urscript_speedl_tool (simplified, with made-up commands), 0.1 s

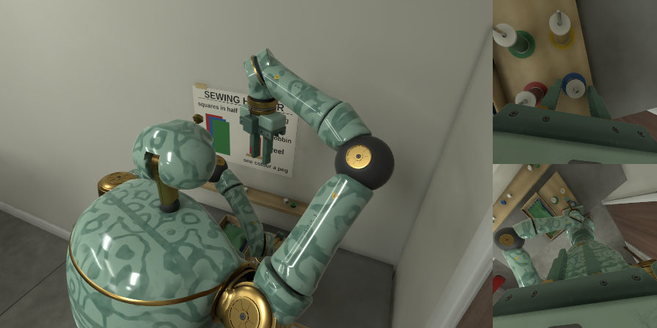R 38 395 665, 0 100 0, 63 0 -77, 30. L 105 904 712, 27 94 22, 63 0 -78, 47. Base. Camera 1749, 0 53 85, 100 -1 0

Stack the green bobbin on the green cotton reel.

right: speedl(in_tool([0.000, 0.000, 0.000, 0.00, 0.00, 0.00]), a=5)
right: rq_move(185)
left: speedl(in_tool([0.009, 0.000, -0.020, 0.00, 0.00, 0.00]), a=5)
left: rq_move(146)
set_base([0.000, 0.000, 0.00])
